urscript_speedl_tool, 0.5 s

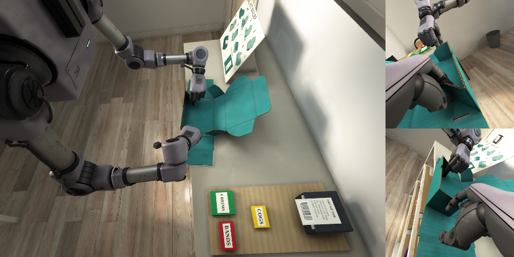R -73 715 403, 3 99 14, 34 -14 93, 24, tips 15 24 124, 24 82 126, 5 44 74, -11 40 66, -27 37 59. L -59 733 645, -18 96 -19, -2 19 98, 0, tips 10 -44 122, 21 -50 124, 5 -45 63, -12 -43 56, -28 -40 51. Base. Camera 1559, -7 83 55, 100 8 0

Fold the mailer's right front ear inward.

speedl(in_tool([0.000, 0.000, 0.000, 0.00, 0.00, 0.00]), a=5) # right
rq_move(201) # right
set_thumb([0.000, 0.000, 0.000]) # right
set_index([-0.002, -0.026, 0.000]) # right
set_middle([0.000, 0.000, 0.000]) # right
set_ring([0.000, 0.000, 0.000]) # right
set_little([0.000, 0.000, 0.000]) # right
speedl(in_tool([0.000, 0.001, -0.001, 0.00, 0.00, 0.00]), a=5) # left
rq_move(255) # left
set_thumb([0.000, 0.000, 0.000]) # left
set_index([0.000, 0.000, 0.000]) # left
set_middle([0.000, 0.000, 0.000]) # left
set_ring([0.000, 0.000, 0.000]) # left
set_little([0.000, 0.000, 0.000]) # left
set_base([0.000, 0.000, 0.000])
